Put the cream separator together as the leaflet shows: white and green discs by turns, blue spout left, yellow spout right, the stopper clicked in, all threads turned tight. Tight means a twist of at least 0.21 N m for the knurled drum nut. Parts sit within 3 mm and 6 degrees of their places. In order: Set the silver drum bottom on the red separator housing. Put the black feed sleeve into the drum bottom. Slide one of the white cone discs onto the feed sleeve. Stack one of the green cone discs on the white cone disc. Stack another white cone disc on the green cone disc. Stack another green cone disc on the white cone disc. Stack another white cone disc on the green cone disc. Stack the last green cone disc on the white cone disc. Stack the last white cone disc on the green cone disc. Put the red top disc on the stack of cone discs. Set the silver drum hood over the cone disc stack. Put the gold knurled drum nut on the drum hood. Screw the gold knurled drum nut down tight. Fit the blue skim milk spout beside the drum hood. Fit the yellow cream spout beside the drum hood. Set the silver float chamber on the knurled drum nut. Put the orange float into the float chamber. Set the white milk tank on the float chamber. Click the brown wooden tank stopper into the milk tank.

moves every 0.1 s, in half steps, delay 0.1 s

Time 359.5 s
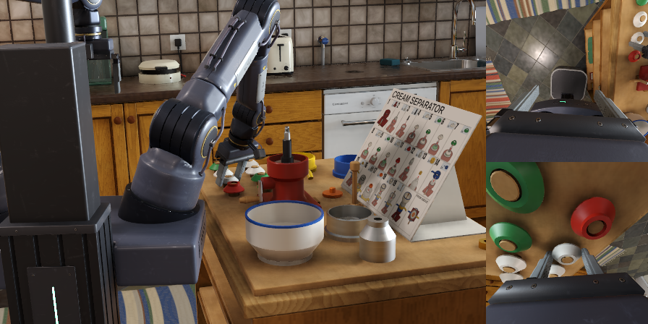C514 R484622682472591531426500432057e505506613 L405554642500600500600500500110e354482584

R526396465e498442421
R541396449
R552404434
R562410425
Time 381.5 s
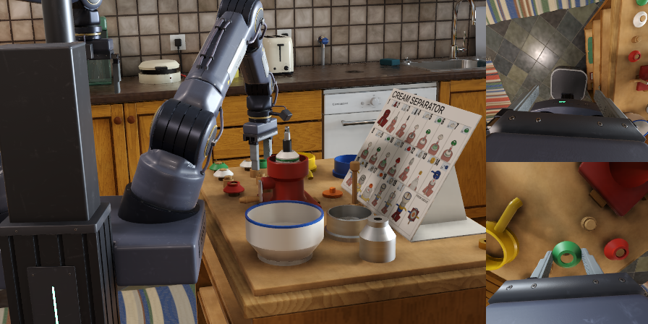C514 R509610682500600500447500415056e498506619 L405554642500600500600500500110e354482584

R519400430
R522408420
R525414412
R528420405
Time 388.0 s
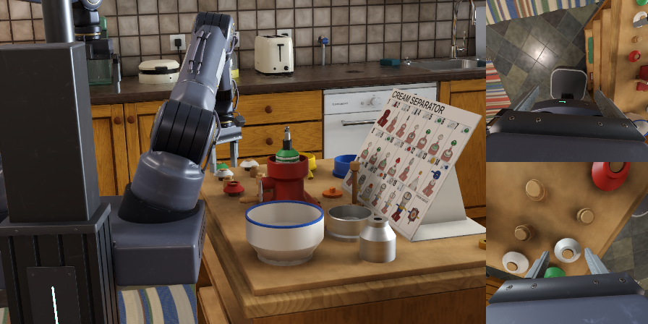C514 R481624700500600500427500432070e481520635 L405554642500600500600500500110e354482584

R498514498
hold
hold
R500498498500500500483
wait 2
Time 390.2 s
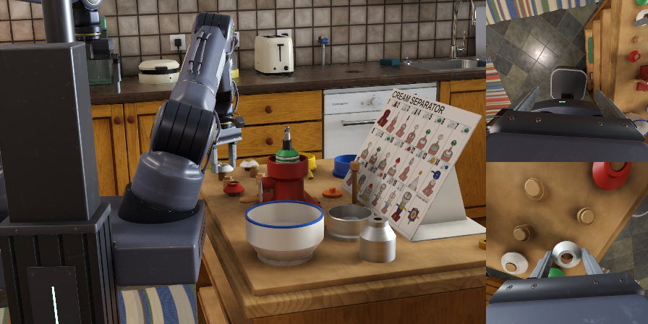C514 R481618699500600500427500432057e482514631 L405554642500600500600500500110e354482584

R555426416
R557426410
R558428408
R560426407
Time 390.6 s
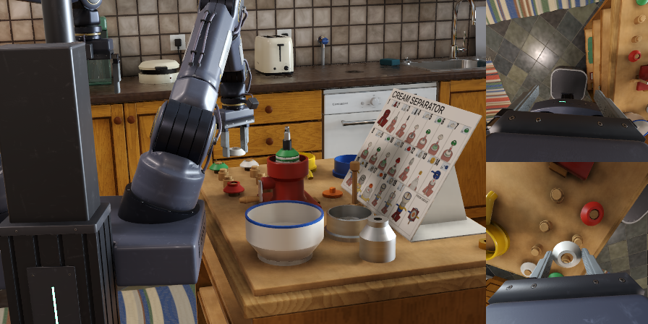C514 R492605684500600501427500432057e488502618 L405554642500600500600500500110e354482584

R560428407
R558428406
R558430406
R560430407
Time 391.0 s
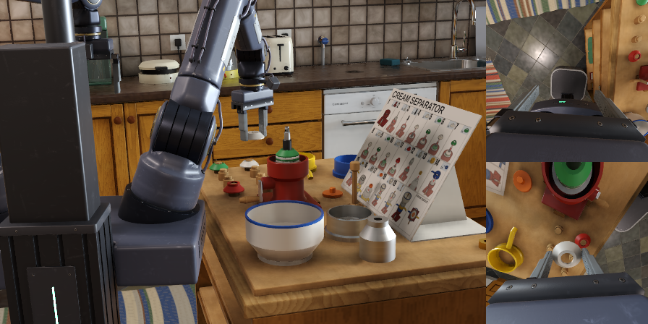C514 R506587662500600501427500432057e495488592 L405554642500600500600500500110e354482584

R560434407
R560444407
R552470418
R540496436
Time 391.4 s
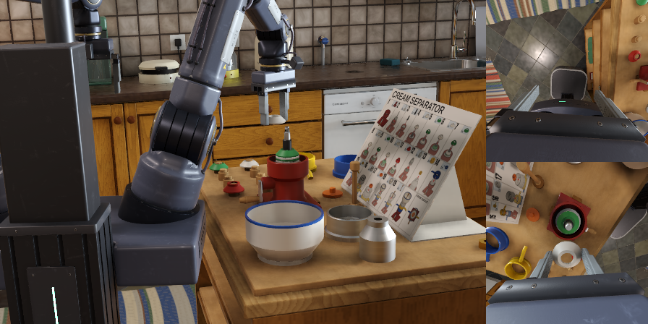C514 R520575642500600501427500432057e497484572 L405554642500600500600500500110e354482584

R521504464
hold
hold
hold
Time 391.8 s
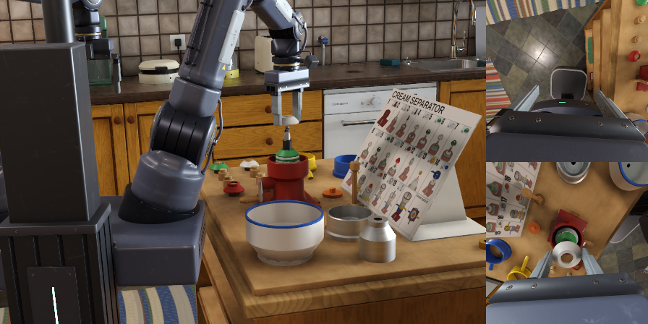C514 R524575636500600500427500432057e497484570 L405554642500600500600500500110e354482584

hold
hold
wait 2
R496512498
R496528498
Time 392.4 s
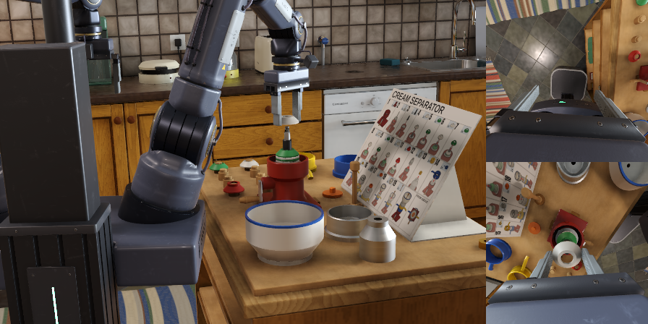C514 R524575636500600500427500432057e497484570 L405554642500600500600500500110e354482584

R498544500
R498556500
R498558498
R499554496
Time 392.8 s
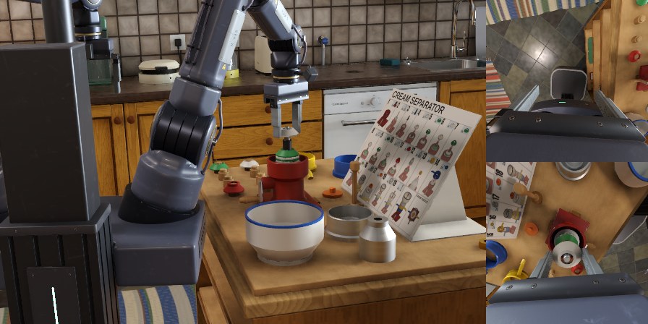C514 R524586636500600499427499432057e498485577 L405554642500600500600500500110e354482584

R498542498
R498526498
R498510498
hold
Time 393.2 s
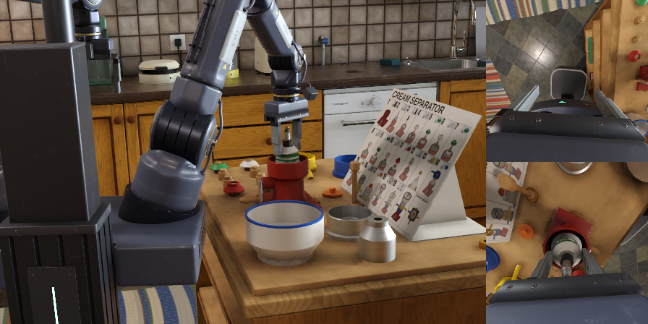C514 R524594636500600500427500432057e499486581 L405554642500600500600500500110e354482584

R498500498
hold
R498500498500500502510
R498500498500500502508
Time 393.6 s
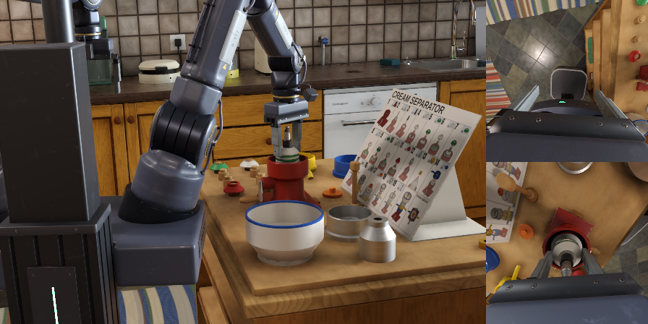C514 R524594636500600500427500432057e499486581 L405554642500600500600500500110e354482584

hold
hold
hold
hold
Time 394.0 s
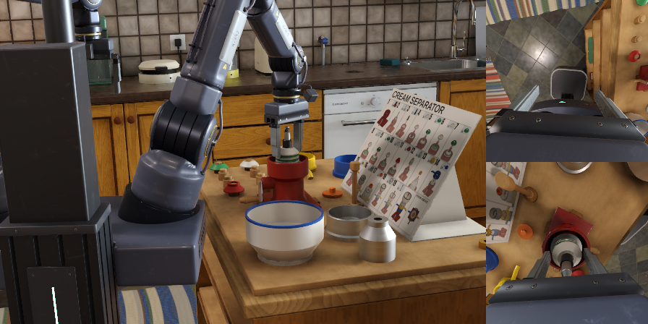C514 R524595636499600500427499432065e499486581 L405554642500600500600500500110e354482584

R498494498
R498474498
R495456505500500498504
R477470537500498498500
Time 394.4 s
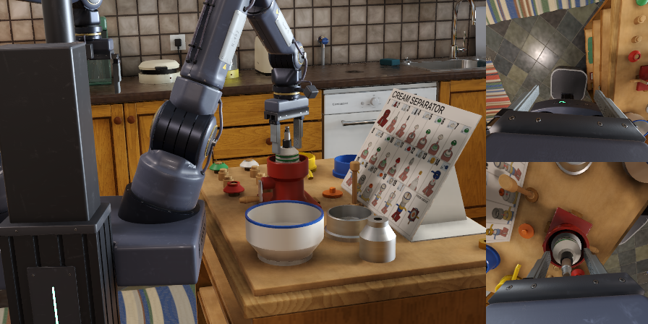C514 R523590636499600500427499432065e498485578 L405554642500600500600500500110e354482584

R458498575500496500500
R446518598500492500500
R443526602500492500500e495526588
R441530602500490500500
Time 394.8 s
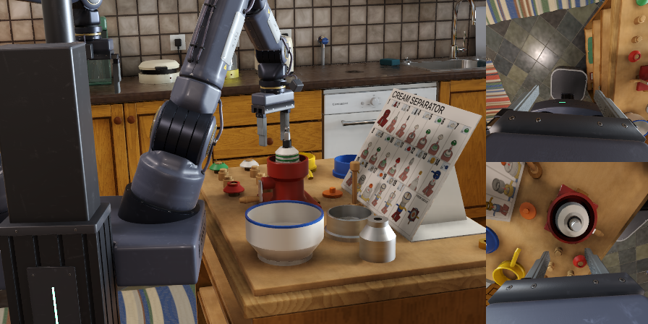C514 R513592656500600499430499429069e497489593 L405554642500600500600500500110e354482584

R441532602502490500500
R441532604502488500500
R443530602502490500500
R443532602502490500500
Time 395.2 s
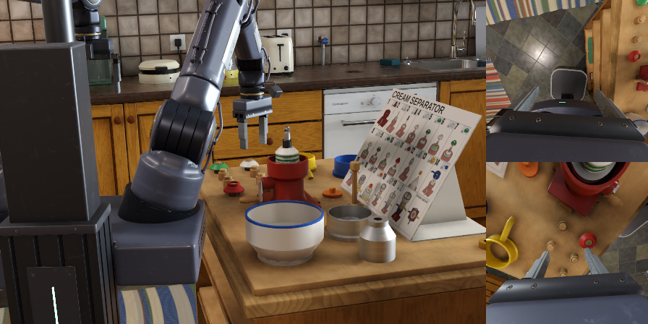C514 R500600678499600499436499423069e492498613 L405554642500600500600500500110e354482584

R443532604502488498500
R441532604502488498500
R441532604502490500500
R443534602502492500500
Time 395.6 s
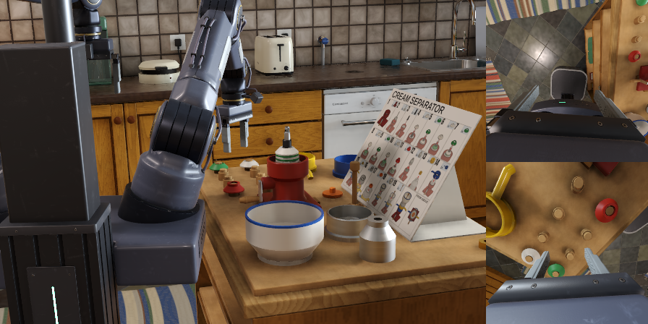C514 R487607700500600499442499418069e484513630 L405554642500600500600500500110e354482584

R448536596502492500500
R456536579502494500500
R466536560500496500500
R482520532
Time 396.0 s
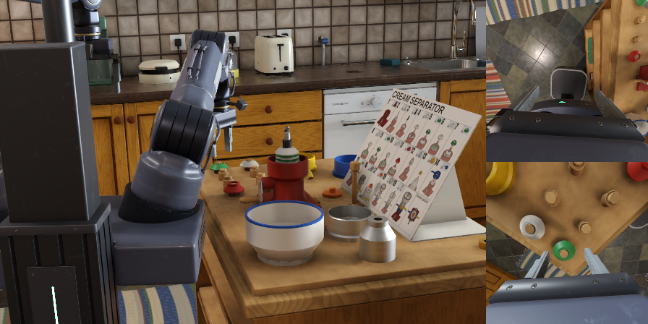C514 R477615718500600499446499416069e476535643 L405554642500600500600500500110e354482584

hold
hold
hold
hold
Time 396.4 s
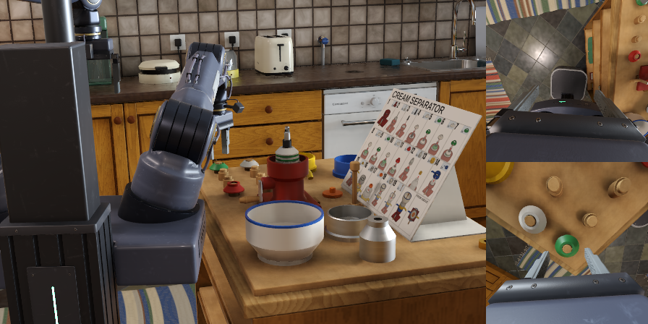C514 R476616719500600499446499416069e475537644 L405554642500600500600500500110e354482584

hold
hold
R502498498
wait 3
R499524496502498498500
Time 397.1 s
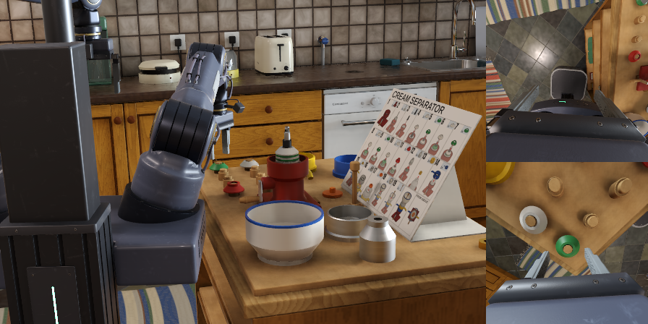C514 R476616719500600499446499416069e475537644 L405554642500600500600500500110e354482584

R499548496
R499546496
R500532496
R500514496
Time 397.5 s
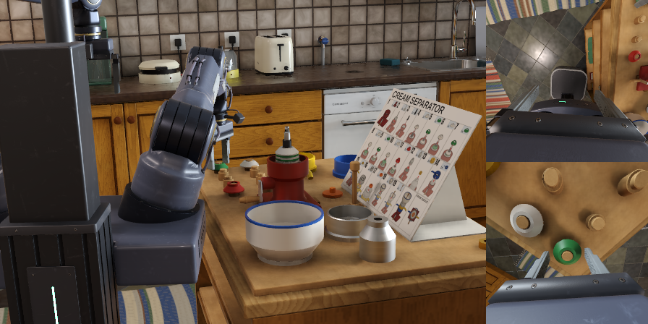C514 R476625719500600500447500415069e475540645 L405554642500600500600500500110e354482584

R500504498
hold
R500498498500500500483
hold
hold
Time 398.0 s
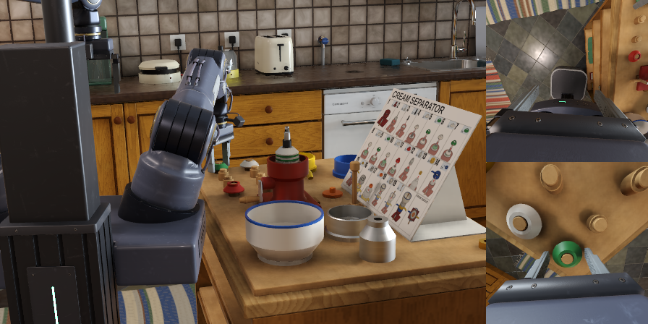C514 R476626719500600500447500415069e475541645 L405554642500600500600500500110e354482584

hold
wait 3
R498498498500500500495
hold
hold
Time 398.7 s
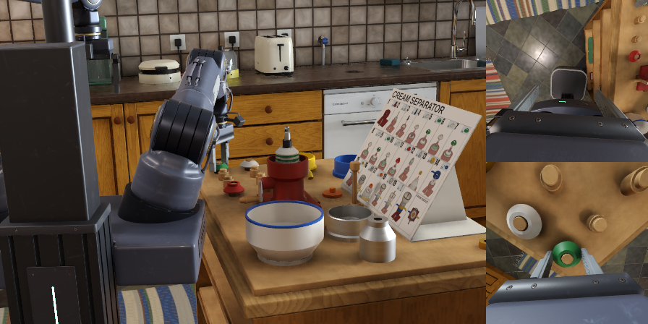C514 R476626719500600500447500415056e475541645 L405554642500600500600500500110e354482584

hold
R500472498
R503446492
R521434460500498500500e526424471
R539438426500494500500
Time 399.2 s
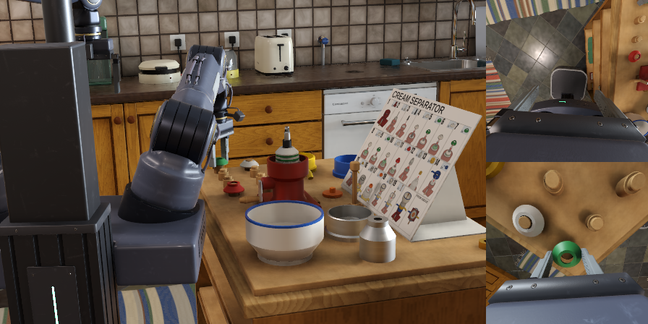C514 R477619718500600500447500415056e478532642 L405554642500600500600500500110e354482584

R548436407500492500500
R550436401498492500500
R555436398498492500500
R555438396498490500500
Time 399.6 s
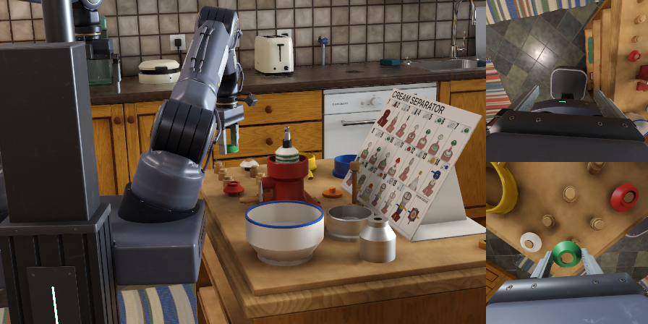C514 R487607701501600501451501413056e485513630 L405554642500600500600500500110e354482584

R555438394498490500500
R555438396498490500500
R555438398498490500500
R555436396500488500500
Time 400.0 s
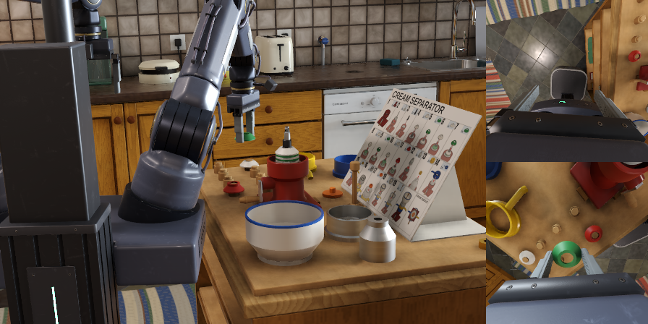C514 R501592677501600501459501409056e494494605 L405554642500600500600500500110e354482584

R555438394498488500500
R555440396498490500500
R557444396498492500500
R557450394498492500500
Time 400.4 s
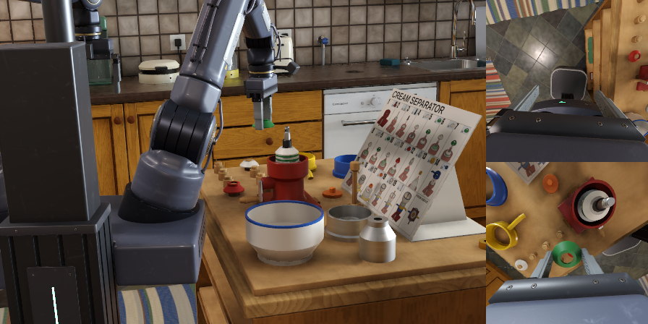C514 R512580657501600501466501406056e497487588 L405554642500600500600500500110e354482584

R550474407498494500500
R539500426498496500500
R523508457
hold
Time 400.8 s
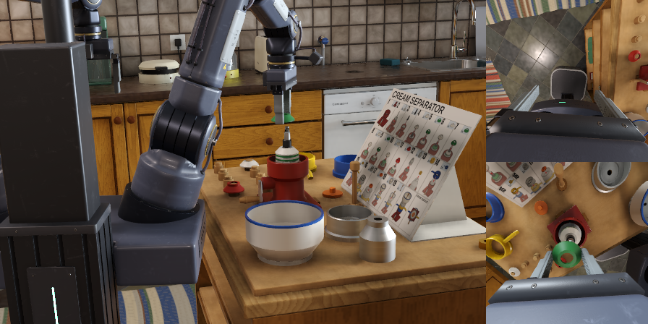C514 R524575637501600500470500405056e498484570 L405554642500600500600500500110e354482585

R500498496500500500500
R498498498
R498500498
R498514500
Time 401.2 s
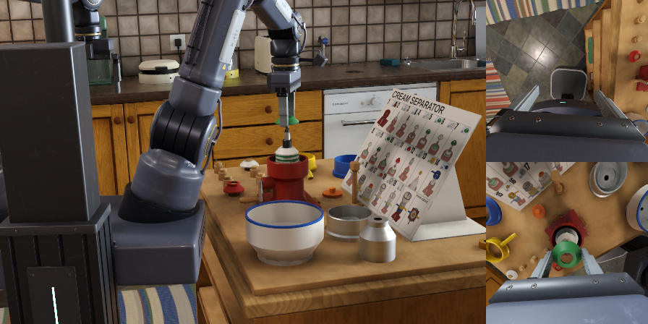C514 R524576636500600500470500404056e498484569 L405554642500600500600500500110e354482585

R498534500500500502500
R498556498
R498570498
R500562498
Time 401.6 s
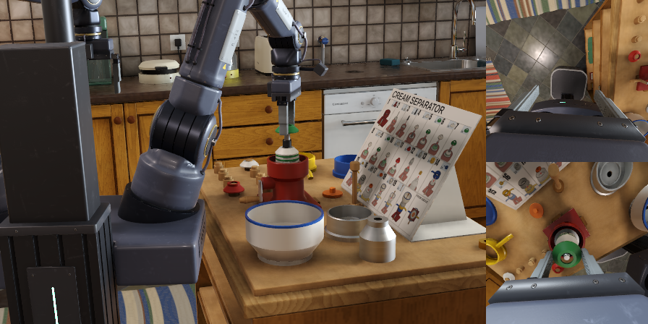C514 R524585636499600500470500405056e499485576 L405554642500600500600500500110e354482585

R500542498
R498522498
hold
R498502498
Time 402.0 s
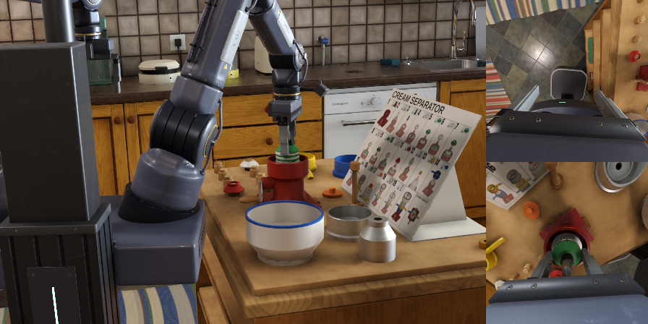C514 R524593636500600500470500405056e500486579 L405554642500600500600500500110e354482584

hold
R498498498
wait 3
R498500498500500500510
hold
hold
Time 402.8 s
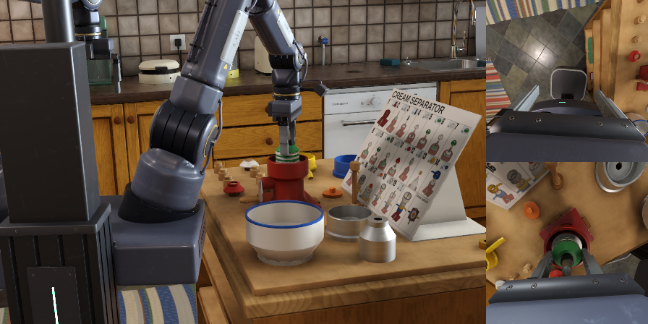C514 R524593636500600500470500405056e500486579 L405554642500600500600500500110e354482584

hold
R500498500
R498482500
R498460498500500500503
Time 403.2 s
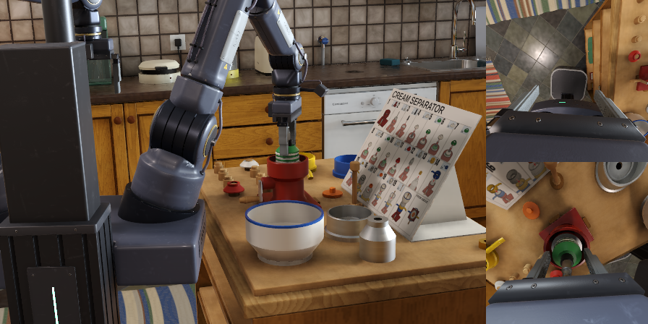C514 R524593636500600500470500405066e499486579 L405554642500600500600500500110e354482584

R498430502502502500500
R495404509501508504500
R488402535501512506500
R479422570503514508500
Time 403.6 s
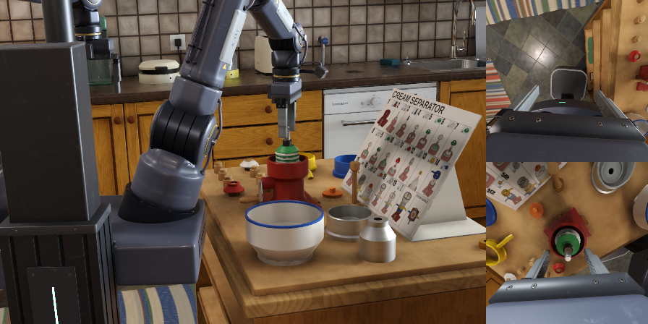C514 R524576638498600501467500406069e498484572 L405554642500600500600500500110e354482584

R472462597505514511500
R468512609505516511500
R468546613505518511500
R468562611507520511500
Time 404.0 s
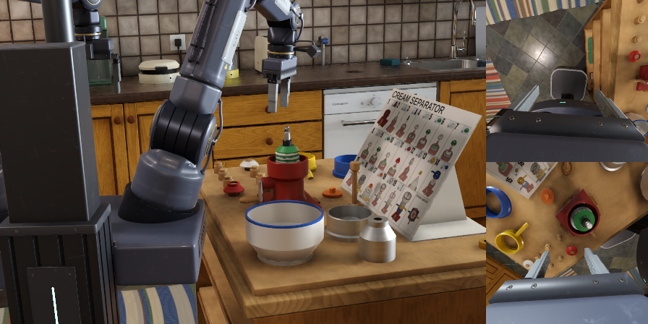C514 R517572659490599504456500410069e498488590 L405554642500600500600500500110e354482584

R471566605509520511500
R469566605509520511500
R471568607509520509500
R473566605509520509500
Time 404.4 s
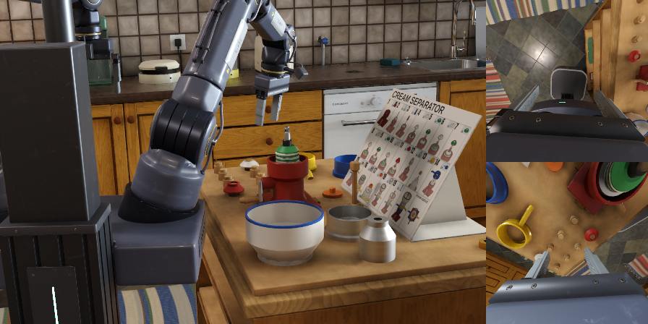C514 R511586683483598511443499418069e499499610 L405554642500600500600500500110e354482584

R471566605511518509500
R471568607511518509500
R473570607509518507500
R475570604509516505500
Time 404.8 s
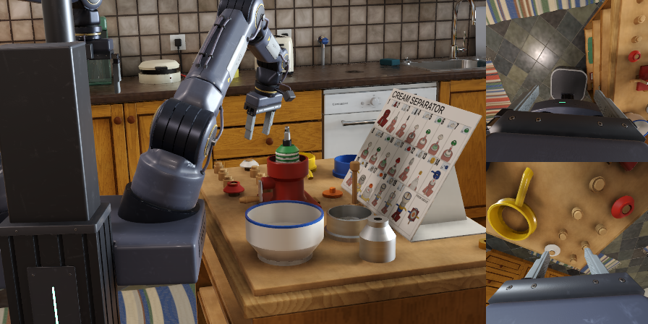C514 R505599703479596518434499425069e498511623 L405554642500600500600500500110e354482584

R477568590507512505500
R482560568506508503500
R488544545504506502500
R496518518
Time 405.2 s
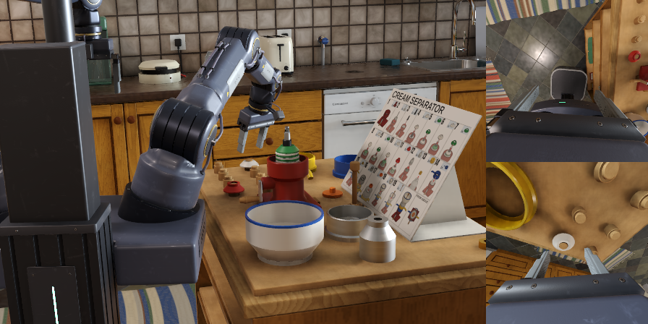C514 R499615723477594524427499431069e494533638 L405554642500600500600500500110e354482584

hold
R500498498502500498500
R498498498
hold
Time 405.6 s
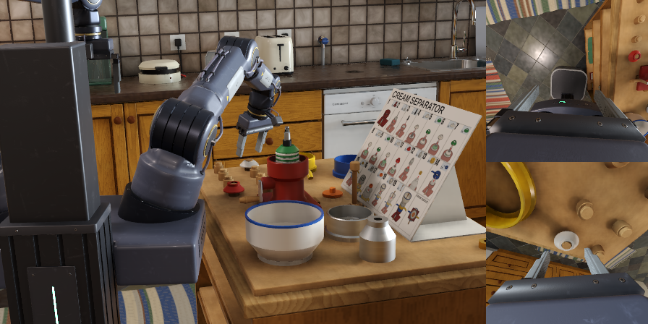C514 R499616725477594525427500432069e494534638 L405554642500600500600500500110e354482584

hold
R500514498
R500538498
R498546498
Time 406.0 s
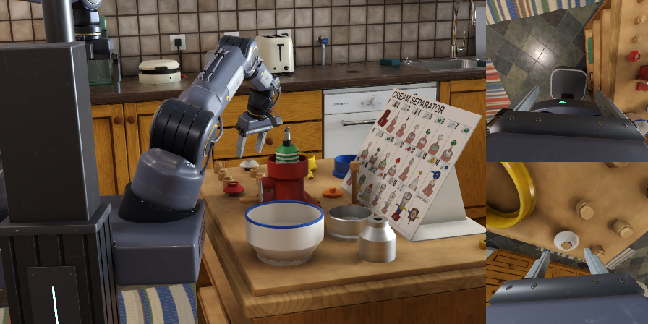C514 R499617725477594525427500432069e494534638 L405554642500600500600500500110e354482584

R499538496
R500520498
hold
R498498498
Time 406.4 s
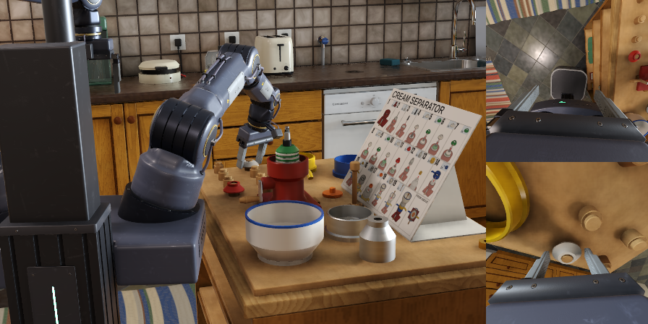C514 R499625725477594525427500432069e495539640 L405554642500600500600500500110e354482584

R498498498500500500484
R498498498
hold
hold
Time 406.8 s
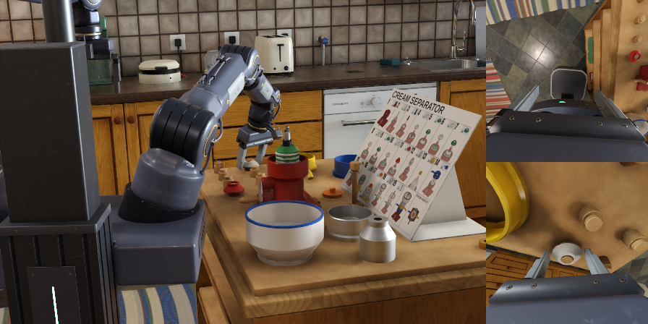C514 R499625725477594525427500432069e495539640 L405554642500600500600500500110e354482584

hold
hold
hold
R498498498500500500493
R498498498500500500504
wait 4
R500472498
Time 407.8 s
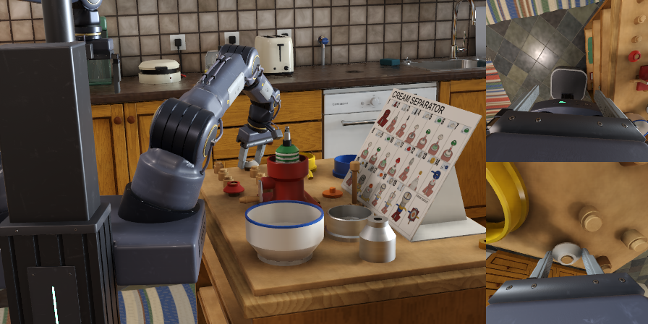C514 R499625725477594525427500432057e495539640 L405554642500600500600500500110e354482584

R501446492
R509432457
R520432418
R525432398
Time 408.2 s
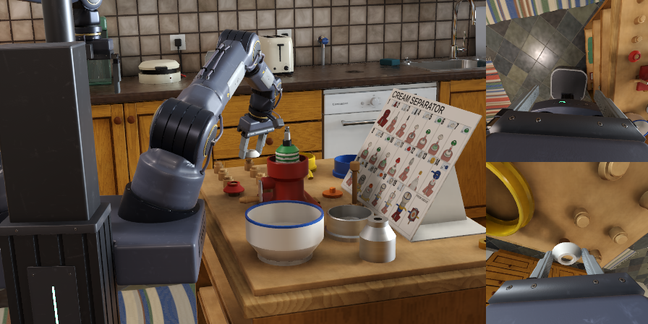C514 R502613716477594526426500432057e497523632 L405554642500600500600500500110e354482584

R525434394e528406419
R525438392e525416414
R528436389
R528436389
